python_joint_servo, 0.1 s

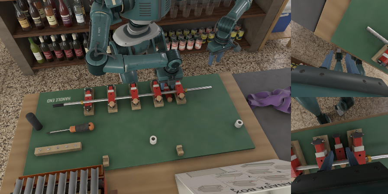R joints 75 34 -88 105 -95 86 -90, 398 -100 873, -14 6 -99, 34 94 1, 39. L joints 83 45 -87 111 -95 90 61, 420 168 928, -1 0 -100, -9 -100 0, 38. Torso joints 391. Base. Camera 920 -547 1655, -53 32 -79, 52 85 0
right.servo_j([1.316, 0.599, -1.540, 1.828, -1.652, 1.507, -1.571])
right.gripper.move(0.039)
left.servo_j([1.453, 0.785, -1.526, 1.941, -1.658, 1.569, 1.062])
left.gripper.move(0.038)
torso.move(0.391)
base.move(0.000, 0.000, 0.000)

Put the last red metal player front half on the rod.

right.servo_j([1.289, 0.598, -1.557, 1.819, -1.683, 1.481, -1.573])
